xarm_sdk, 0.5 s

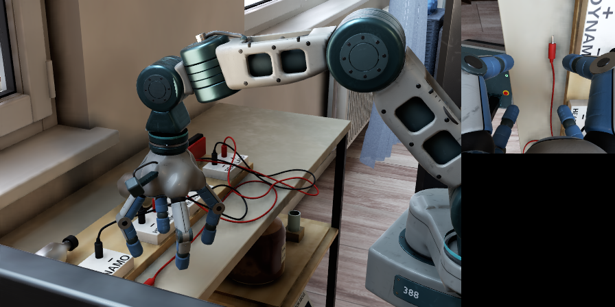R 354 -352 72, 0 0 -100, -58 -81 0, 96, tips 0 -58 158, 58 0 157, 0 58 158, -57 0 158. Base. Camera 1024 228 576, -76 -53 -37, -57 82 0
arm.set_servo_cartesian([354.1, -352.1, 72.2, -179.7, -0.1, -35.7])
arm.set_gripper_position(511)
arm.move_thumb(0.0, -57.6, 157.7)
arm.move_index(57.5, 0.0, 157.4)
arm.move_middle(0.0, 57.8, 157.7)
arm.move_ring(-57.5, 0.0, 157.7)
base.move(0.0, 0.0, 0.0)

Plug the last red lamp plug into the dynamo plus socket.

arm.set_servo_cartesian([352.4, -351.8, 31.9, -179.9, 0.1, -35.6])
arm.set_gripper_position(514)
arm.move_thumb(0.0, -57.8, 157.7)
arm.move_index(57.9, 0.0, 157.5)
arm.move_middle(0.0, 58.5, 157.7)
arm.move_ring(-57.9, 0.0, 157.7)
base.move(0.1, 0.0, 0.0)
